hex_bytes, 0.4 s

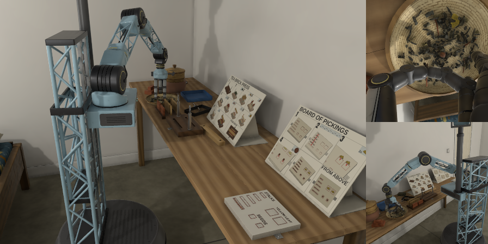R -154 690 2237, 0 100 -7, 3 -7 -100, 0, tips 0 -10 157, 30 95 176, 0 8 161, -30 95 177. Base. Camera 1520, 0 38 93, 100 -1 0

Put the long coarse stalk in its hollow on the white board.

81E84D7B17FE812701FFF800800800800800800800800800800800800800800800
